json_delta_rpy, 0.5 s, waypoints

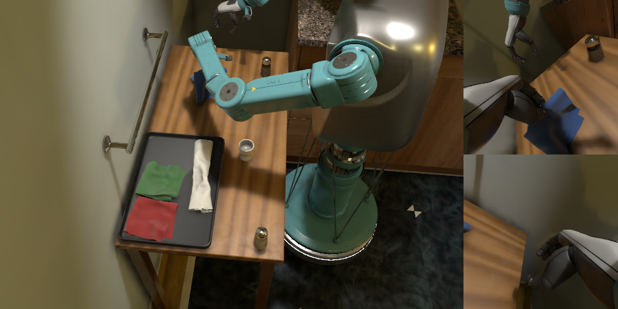R 567 -258 122, 14 -2 -99, 98 -12 14, 45, tips 15 16 124, 21 77 125, 4 77 125. L 540 -43 98, 0 1 -100, -33 95 1, 0, tips 14 -44 122, 20 -56 125, 4 -55 124. Base. Camera 83 983 1107, 20 -56 -81, -94 -34 0

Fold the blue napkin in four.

{"right": {"position": {"x": -0.1, "y": -0.1, "z": -0.2}, "thumb": {"thumb_x": 0.1, "thumb_y": -0.2, "thumb_z": 0.0}, "index": {"index_x": -0.1, "index_y": -0.6, "index_z": 0.0}, "middle": {"middle_x": 0.1, "middle_y": -0.6, "middle_z": -0.1}}, "left": {"position": {"x": -24.4, "y": 21.1, "z": 41.0}, "rotation": {"roll": 0.3, "pitch": 0.3, "yaw": 4.4}, "thumb": {"thumb_x": 3.3, "thumb_y": -19.5, "thumb_z": -9.2}, "index": {"index_x": -0.5, "index_y": 15.0, "index_z": -6.5}, "middle": {"middle_x": 0.3, "middle_y": 5.3, "middle_z": -2.2}}, "base": {"forward": 0.2, "left": 0.0, "turn_left": 0.0}}
